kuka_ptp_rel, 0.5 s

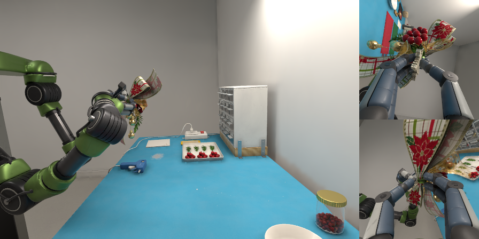R joints 10 36 94 -49 97 -99, 597 -87 325, 17 99 2, 76 -12 -64, 18, tips 0 -18 145, 12 17 147, -12 18 147. L joints -7 17 123 93 -40 133, 578 -29 316, 42 -90 -5, 10 -1 99, 0, tips 0 7 143, 12 -10 147, -12 -11 147. Torso joints 425. Camera 808 -790 364, -3 99 -17, 100 2 -6

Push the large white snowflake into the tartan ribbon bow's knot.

R: GRIP(17.1)
R: SET_middle({middle_x 0.0, middle_y -1.3, middle_z 0.5})
L: GRIP(0.0)
